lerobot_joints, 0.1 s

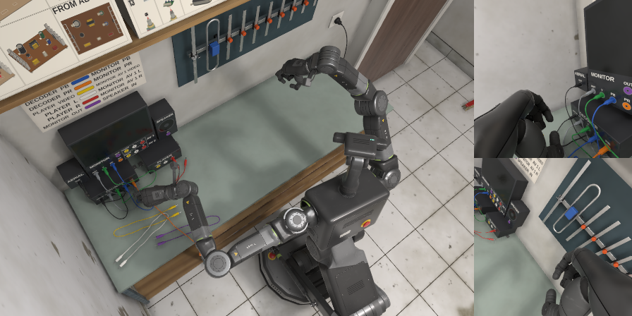R joints 149 0 -71 45 -83 99 -155, 501 58 527, 0 0 -100, 87 50 0, 8, tips 18 31 106, 18 64 108, 7 43 74, -10 40 66, -22 39 60. L joints 118 97 -98 103 28 -75 108, 470 699 190, 51 32 -80, 2 -93 -35, 7, tips 17 -31 106, 18 -63 107, 6 -43 74, -10 -40 66, -21 -39 60. Torso joints 135. Base. Camera -143 668 1604, 37 -25 -89, -45 -89 6
{"right_j1.pos": 149.2, "right_j2.pos": -0.5, "right_j3.pos": -71.0, "right_j4.pos": 45.1, "right_j5.pos": -82.5, "right_j6.pos": 98.8, "right_j7.pos": -154.7, "right_grip.pos": 8, "right_thumb_x.pos": 17.5, "right_thumb_y.pos": 30.6, "right_thumb_z.pos": 106.2, "right_index_x.pos": 18.0, "right_index_y.pos": 63.8, "right_index_z.pos": 108.0, "right_middle_x.pos": 6.6, "right_middle_y.pos": 43.3, "right_middle_z.pos": 74.3, "right_ring_x.pos": -9.9, "right_ring_y.pos": 40.1, "right_ring_z.pos": 66.4, "right_little_x.pos": -21.6, "right_little_y.pos": 39.0, "right_little_z.pos": 59.9, "left_j1.pos": 118.3, "left_j2.pos": 97.3, "left_j3.pos": -98.2, "left_j4.pos": 103.0, "left_j5.pos": 27.6, "left_j6.pos": -74.9, "left_j7.pos": 107.9, "left_grip.pos": 8, "left_thumb_x.pos": 17.1, "left_thumb_y.pos": -30.8, "left_thumb_z.pos": 106.0, "left_index_x.pos": 17.8, "left_index_y.pos": -62.8, "left_index_z.pos": 107.3, "left_middle_x.pos": 6.2, "left_middle_y.pos": -43.4, "left_middle_z.pos": 74.2, "left_ring_x.pos": -9.9, "left_ring_y.pos": -40.0, "left_ring_z.pos": 66.2, "left_little_x.pos": -21.4, "left_little_y.pos": -39.0, "left_little_z.pos": 59.7, "t1.pos": 135.3, "forward.pos": 0.0, "left.pos": 0.0, "turn_left.pos": 0.0}

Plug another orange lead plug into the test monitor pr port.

{"right_j1.pos": 149.3, "right_j2.pos": -0.6, "right_j3.pos": -71.0, "right_j4.pos": 44.9, "right_j5.pos": -82.6, "right_j6.pos": 98.7, "right_j7.pos": -154.8, "right_grip.pos": 9, "right_thumb_x.pos": 17.6, "right_thumb_y.pos": 30.9, "right_thumb_z.pos": 105.9, "right_index_x.pos": 18.1, "right_index_y.pos": 63.9, "right_index_z.pos": 108.1, "right_middle_x.pos": 6.6, "right_middle_y.pos": 43.3, "right_middle_z.pos": 74.5, "right_ring_x.pos": -9.9, "right_ring_y.pos": 40.2, "right_ring_z.pos": 66.5, "right_little_x.pos": -21.3, "right_little_y.pos": 39.1, "right_little_z.pos": 59.5, "left_j1.pos": 125.0, "left_j2.pos": 105.3, "left_j3.pos": -93.9, "left_j4.pos": 100.5, "left_j5.pos": 46.1, "left_j6.pos": -61.0, "left_j7.pos": 80.6, "left_grip.pos": 9, "left_thumb_x.pos": 16.8, "left_thumb_y.pos": -30.1, "left_thumb_z.pos": 106.4, "left_index_x.pos": 17.8, "left_index_y.pos": -62.6, "left_index_z.pos": 107.4, "left_middle_x.pos": 6.1, "left_middle_y.pos": -43.5, "left_middle_z.pos": 74.5, "left_ring_x.pos": -10.0, "left_ring_y.pos": -39.9, "left_ring_z.pos": 66.4, "left_little_x.pos": -21.1, "left_little_y.pos": -39.0, "left_little_z.pos": 60.3, "t1.pos": 135.1, "forward.pos": 0.1, "left.pos": 0.0, "turn_left.pos": 0.0}
